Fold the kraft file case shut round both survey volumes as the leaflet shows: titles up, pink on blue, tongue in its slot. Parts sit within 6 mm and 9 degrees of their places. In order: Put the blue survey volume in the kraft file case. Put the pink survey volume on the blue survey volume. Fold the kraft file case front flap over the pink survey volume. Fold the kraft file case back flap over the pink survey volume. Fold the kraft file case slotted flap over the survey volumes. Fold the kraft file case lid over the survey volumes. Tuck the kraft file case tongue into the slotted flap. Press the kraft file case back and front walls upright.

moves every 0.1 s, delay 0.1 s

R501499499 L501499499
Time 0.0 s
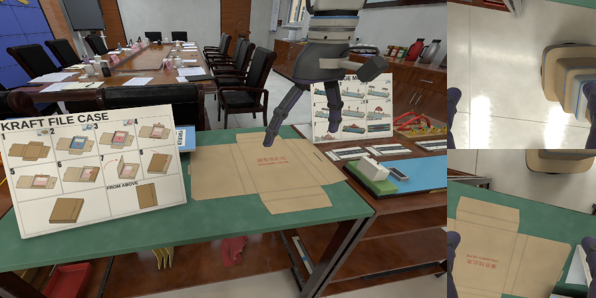C533 R542544327500600500406500465126t500426646i500574647e578480284 L374550264500600500594500535126t500575646i500426647e426482237 E480534

E510504
E536513
E569525
E598535
E609540
E598536
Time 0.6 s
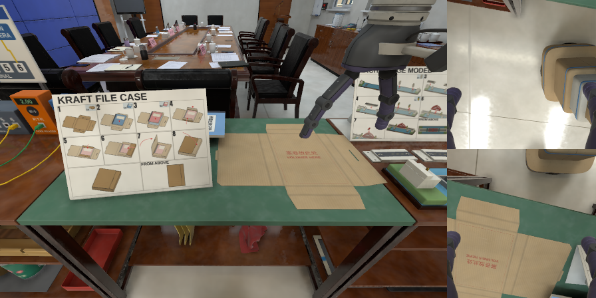C538 R562543318500600500401500486126t500426646i500574647e589478268 L385548291500600500599500514126t500575646i500426647e430481255 E492538

E567525
hold
hold
hold
hold
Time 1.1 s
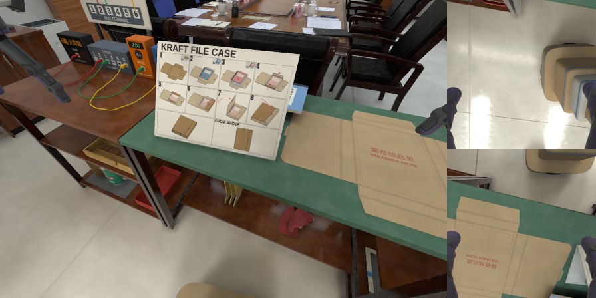C545 R589540294500600500402500520126t500426646i500574647e597476238 L414546330500600500598500479126t500575646i500426647e444478280 E512546

hold
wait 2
R500496498e502499504 L500495498e500499504
R500489498e503494505 L500489498e501495507
R500481499e501486504 L500481499e501489509
R500475499e497479503 L500475499e499484508
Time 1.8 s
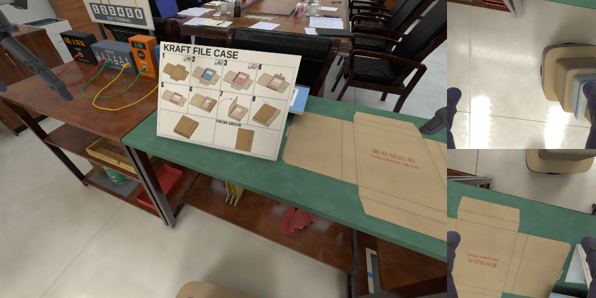C546 R590539293500600500402500521126t500426646i500574647e598477238 L415545330500600500598500479126t500575646i500426647e444479281 E513546

R499471498e493476502 L500471498e495480505
R499472498e493476502 L500472498e494479502
R500473499e494477502 L499473499e494478500
R500477499e498479503 L500477499e497479501
R500477499e498478502 L501477499e498478501
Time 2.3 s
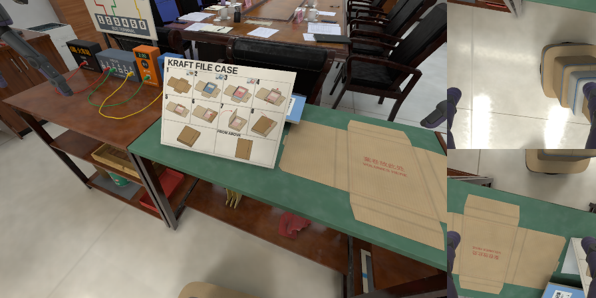C546 R590538295500600500402500521126t500426646i500574647e596477240 L415544332500600500598500479126t500575646i500426647e443481284 E513546

R500476499e498478502 L501476499e498478500
R501476499e498478502 L500476499e498478500
R500478499e500479502 L500477498e499479501
R500481499e503480502 L500480498e502480503
R500488499e505485503 L500487499e503486504
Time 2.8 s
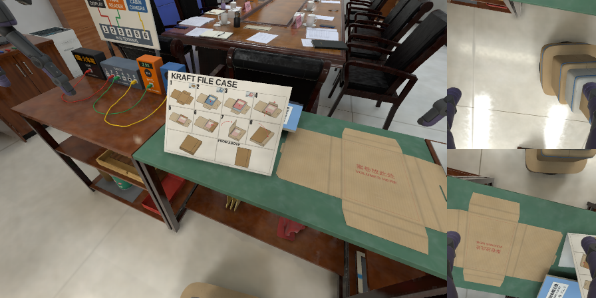C546 R590539296500600500402500521126t500426646i500574647e596477241 L415544333500600500598500479126t500575646i500426647e443481285 E513546

hold
hold
hold
L500498498
hold
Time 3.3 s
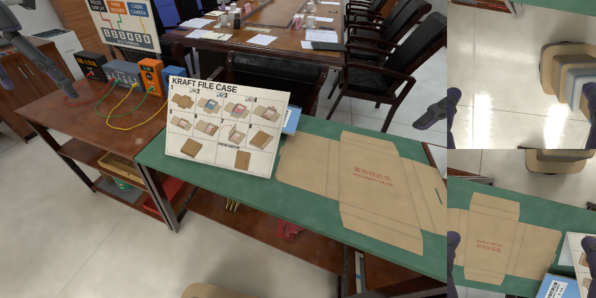C546 R590540297500600500402500521126t500426646i500574647e597477241 L415546333500600500598500479126t500575646i500426647e444481286 E513546

hold
L499500501501500500500
L498502505503499500500
L495504510505498499500
L493506516506497499500e498509512
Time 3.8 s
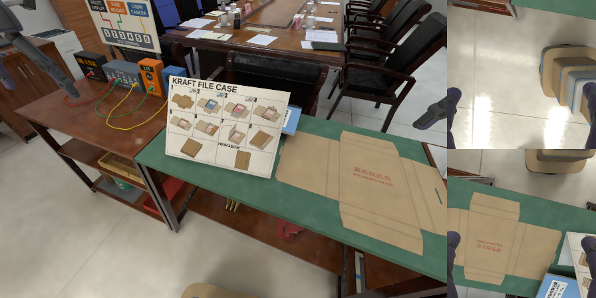C546 R590540297500600500402500521126t500426646i500574647e597477241 L415547335500600503598500480126t500575646i500426647e444481287 E513546

L489508522509497500500e498512516
L486509527511497500500e500515518
L481510532514497501500e500517520
L477508535516498503500e500519521
L473507539518499506500e501523522
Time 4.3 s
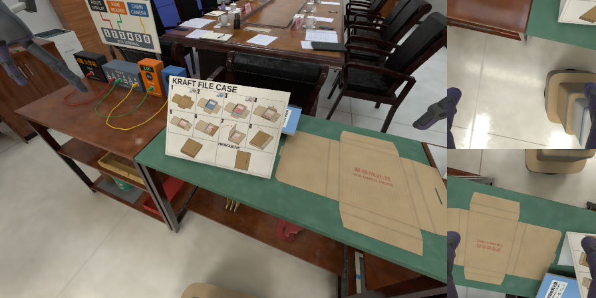C546 R590540297500600500402500521126t500426646i500574647e597477241 L407552350500598520599504485126t500575646i500426647e443487294 E513546

L470504542520500508500e501526523
L467501544521503511500e501530525
L468497544521506513500e501533524
L471493544522509516500e501536524
L477489544522513518500e502539522
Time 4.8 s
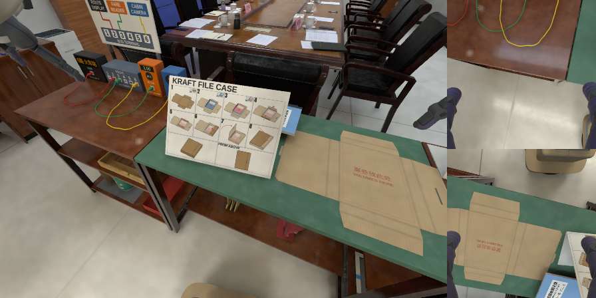C546 R590540297500600500402500521126t500426646i500574647e597477241 L391553373486585551596525484126t500575646i500426647e442500305 E513546

L486487543520518520500e501541520
L498488541518522521500e501544518
L511491540517527522500e501547516
L525497536514531521500e499550513
L536503530511532520500e500550510
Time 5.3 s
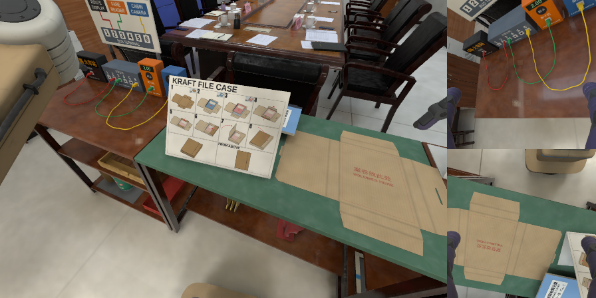C546 R590540297500600500402500521126t500426646i500574647e597477241 L389548395486559579571562466126t500575646i500426647e442520315 E513546

L538505521508527515500e499549507
L525485511508517512500e496539505
L505463501509507510500e488529502
L498454494510504511500e486523501
L504459492507505513500e485521500
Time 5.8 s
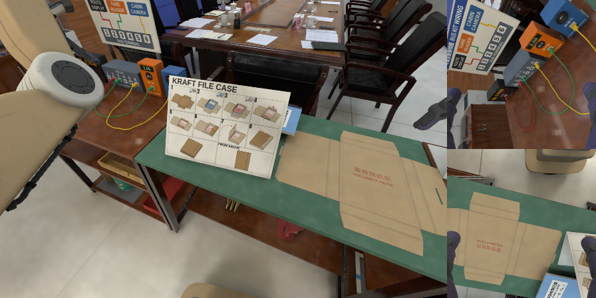C546 R590540296500600500402500521126t500426646i500574647e597477241 L399541403498547588541581458126t500575646i500426647e439540318 E513546

L514470492503506513500e487518499
L522481492500507512500e488519498
L527492491497508511500e490517498
L528502491495508510500e492515497
L519522490490509511500
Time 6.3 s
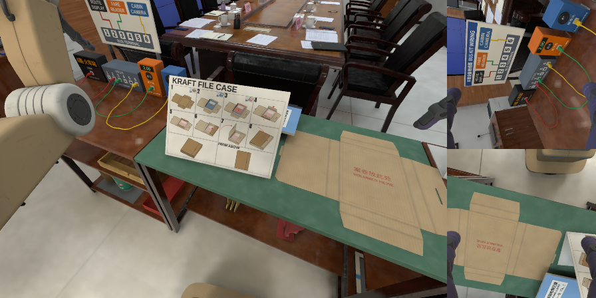C546 R590540296500600500402500521126t500426646i500574647e597477241 L408532400498547588518587454126t500575646i500426647e431550317 E513546

L505543489486509512500
L495551487484509512500
L494543488487508510500
L495529489490506506500
L498517492494504504500
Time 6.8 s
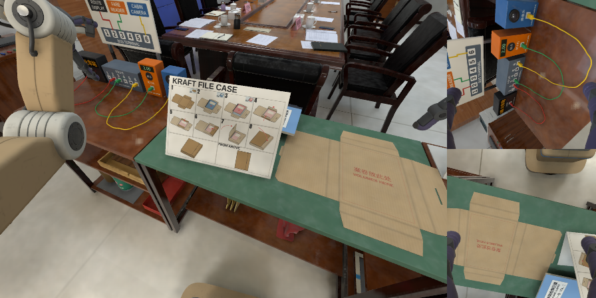C546 R590540296500600500402500521126t500426646i500574647e598477241 L410553395499565576495576435126t500575646i500426647e423561314 E513546

R501499498 L500506495
L501500498
hold
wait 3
L501497497
L501496496
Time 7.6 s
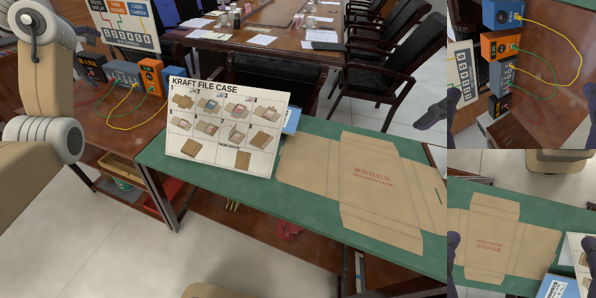C546 R590540296500600500402500521126t500426646i500574647e598477241 L409556394500568573491573432126t500575646i500426647e422563313 E513546

hold
hold
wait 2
L501496499499501503500
L501493500499504508500
L502490502500508515500
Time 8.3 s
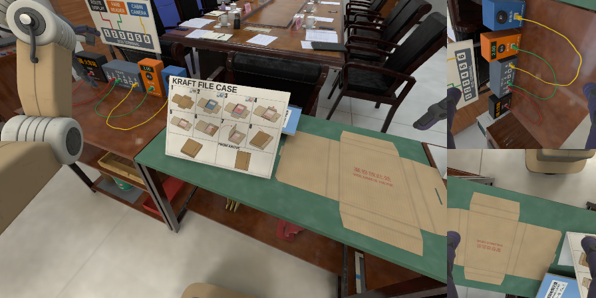C546 R590540296500600500402500521126t500426646i500574647e598477241 L409555393499568573490573432126t500575646i500426647e421562313 E513546

L503487503500511523500
L504483505499514530500
L505478506498518536500
L508475508497521542500
L512472510496524548500
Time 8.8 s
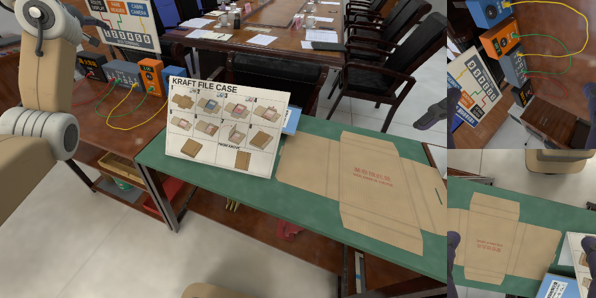C546 R590540296500600500402500521126t500426646i500574647e598477241 L410548396485567573447557437126t500575646i500426647e421559314 E513546

L516469512494526555500
L521469513492528559500
L527470514489530565500
L533473515486532570500
L538480515483532574500
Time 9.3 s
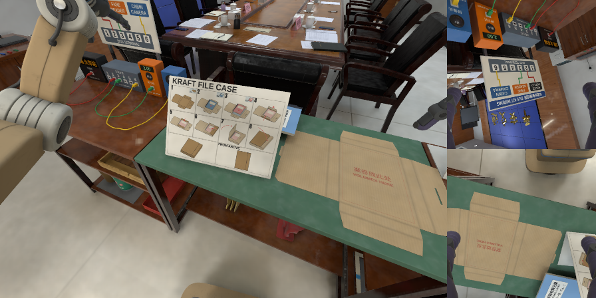C546 R590540296500600500402500521126t500426646i500574647e598477241 L418534403461549578409470473126t500575646i500426647e420552315 E513546

L541490514480532578500
L542502513476532581500
L543509510477532582500
L553507503486536572500e485481497
L571503488498544549500e474477492
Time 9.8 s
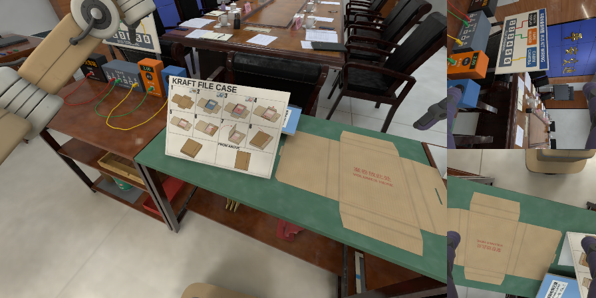C546 R590540296500600500402500521126t500426646i500574647e597477241 L438530412458520589517406530126t500575646i500426647e418544316 E513546

L580511467500549521500e467477486
L582531446492551504500e465477486
L575548438479545497500e478474487
L568551439469537494500e495470493
L557543446464527494500e510466498
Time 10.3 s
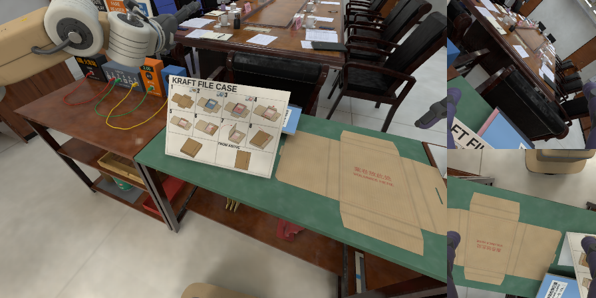C546 R590539296500600500402500521126t500426646i500574647e597477241 L478541395527521594567426497126t500575646i500426647e405532310 E513546

L543533451461517496500e521463500
L527525453460508499500e525461498
L512519452460501502500e526460495
L499513454462494505500e525462492
L490506455464489506500e526463490
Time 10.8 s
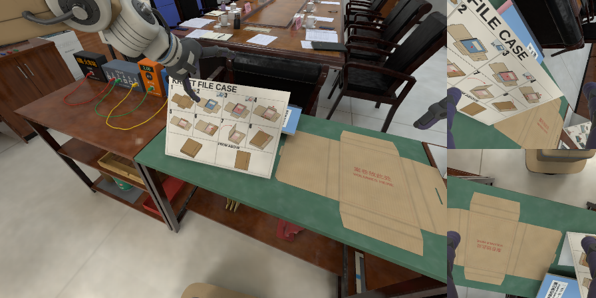C546 R590540296500600500402500521126t500426646i500574647e597477241 L497561370550567555565429528126t500575646i500426647e412514308 E513546

L485499458467485507500e524466488
L482493461469481508500e523469486
L481489463473479508500e522472486
L483486466477479507500e520475485
L485483469480480506500e518478486
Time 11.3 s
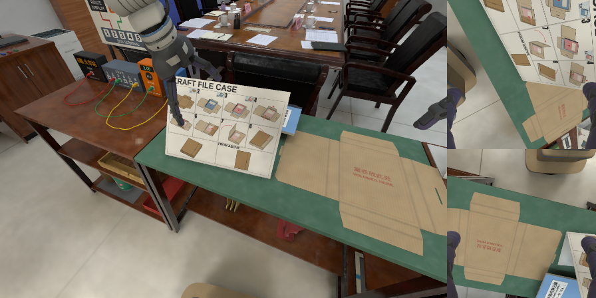C546 R590540297500600500402500521126t500426646i500574647e597477241 L488562349530593521555465576126t500575646i500426647e422497302 E513546

L488483473483481505500e517482487
L490483476486483505500e515485488
L493486480489486504500e513489491
L496488485492489502500e510492493
L497492489494492502500e508494495
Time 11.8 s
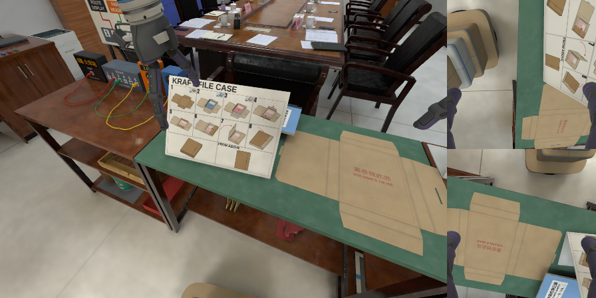C546 R590540297500600500402500521126t500426646i500574647e597477242 L482555336519598502530492595126t500575646i500426647e428488295 E513546

L498495493497496501500e507497498
hold
L500499498
hold
hold
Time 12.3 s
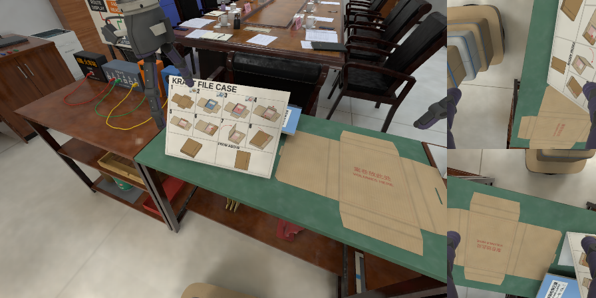C546 R590540297500600500402500521126t500426646i500574647e597477241 L481552333517598498523498597126t500575646i500426647e429487293 E513546

hold
hold
L499500499
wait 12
Li500509500
Li500519503
Li500539505
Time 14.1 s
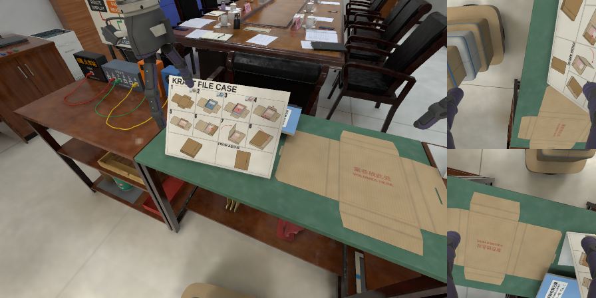C546 R590540297500600500402500521126t500426646i500574647e597477241 L481553333517598498523498597126t500574646i500431647e429487294 E513546

Li500543501
Li500543497
Li500535493
hold
hold
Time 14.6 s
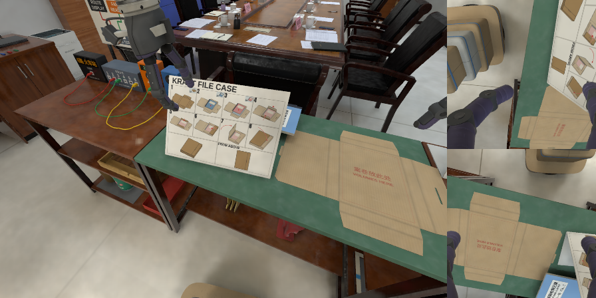C546 R590540297500600500402500521126t500426646i500574647e597477241 L481553333517598498523498597070t500574646i500488647e429487294 E513546

hold
Lt500502500
Lt500503500i500501500
Lt500502499
Ri500491500
Ri500484502 Lt500499500
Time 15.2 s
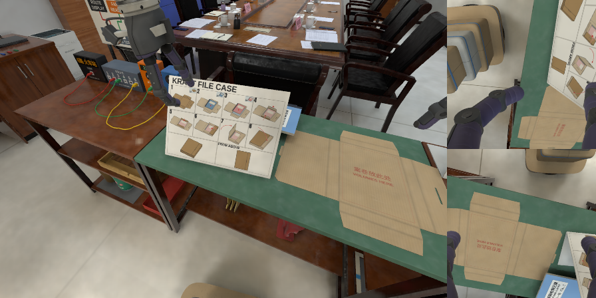C546 R590540297500600500402500521126t500426646i500574647e597477241 L481553333517598498523498597066t500577646i500495644e429487294 E513546

Ri500465505
Ri500457501 Lt500501500
Ri500457497
Ri500462493
hold
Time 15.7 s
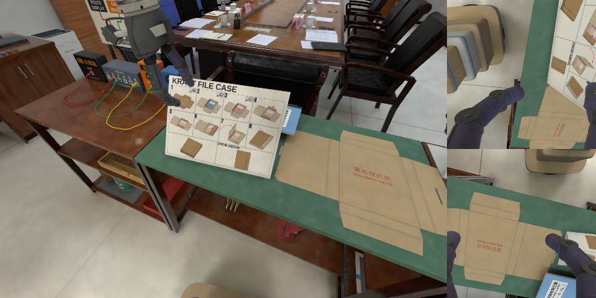C546 R590540297500600500402500521085t500426646i500528650e597477241 L481553333517598498523498597066t500578645i500495644e429487294 E513546

hold
hold
Rt500498500
Rt500497499
hold
hold
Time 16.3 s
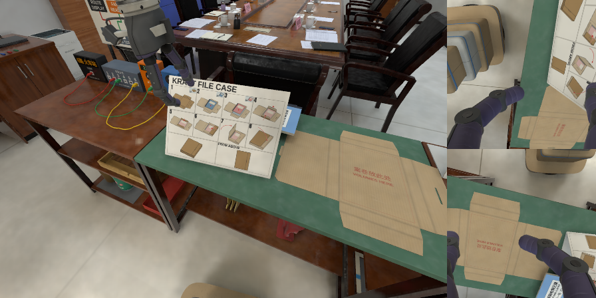C546 R590540297500600500402500521065t500423646i500505644e597477241 L481553333517598498523498597066t500578645i500495644e429487294 E513546

hold
hold
R499498497
hold
L499499498
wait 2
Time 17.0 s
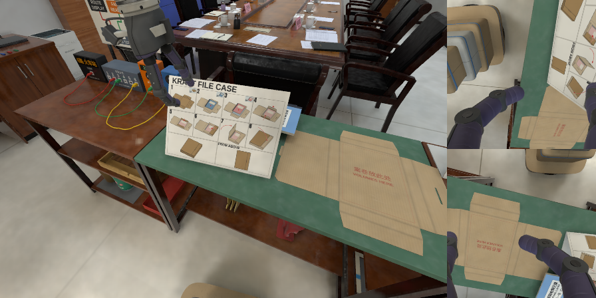C546 R590540296500600500402500521065t500422645i500505644e597477241 L481553333517598498523498597066t500578645i500495644e429487294 E513546

hold
B503502499
B509504496
B515507493
B522511491
B527514489
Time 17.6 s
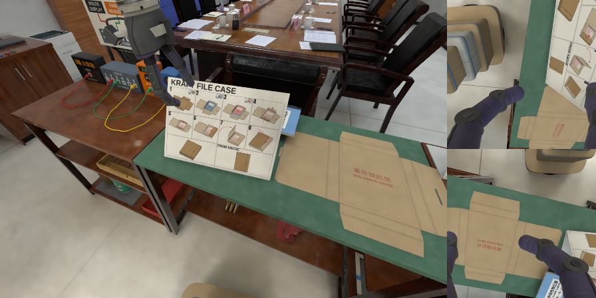C545 R590540297500600500402500521065t500422645i500505644e597477242 L481553334517598499523497597066t500578645i500495644e429487295 E513546

B532516486
B537517484
B541519482
B544521481
B547523480
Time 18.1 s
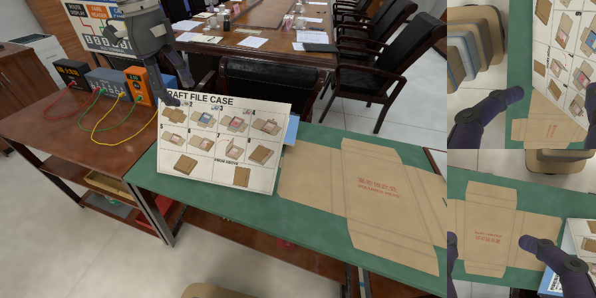C545 R590540297500600500402500521065t500422645i500505644e597477242 L481553334517598498523498597066t500578645i500495644e429487294 E513546

B548523480
L499499499 B548523480
B545521481
B544521482
B540519483
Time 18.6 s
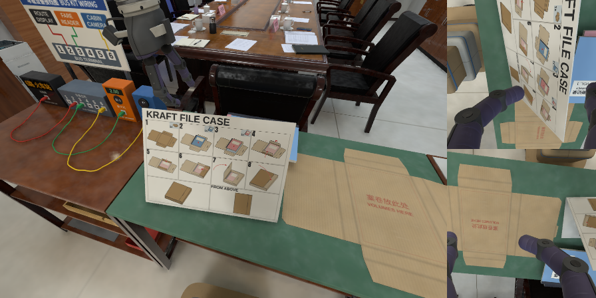C546 R590540296500600500402500521065t500422645i500505644e597477241 L481553333517598498523498597066t500578645i500495644e429487293 E513546

B537518484
B532516486
B527513489
B520510491
B514507494
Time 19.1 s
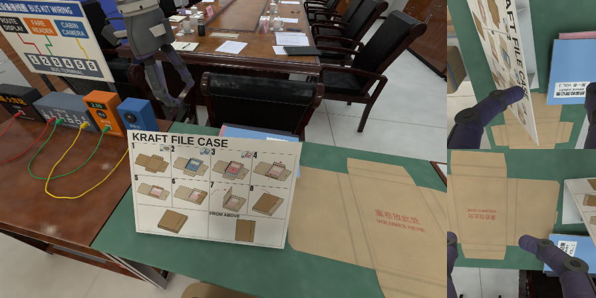C546 R590540296500600500402500521065t500422645i500505644e597477240 L481553333517598498523498597066t500578645i500495644e429487293 E513546

B508504497
hold
hold
R500501500500499500500 L501500500
R499507507501492500500e499502505 L502505508
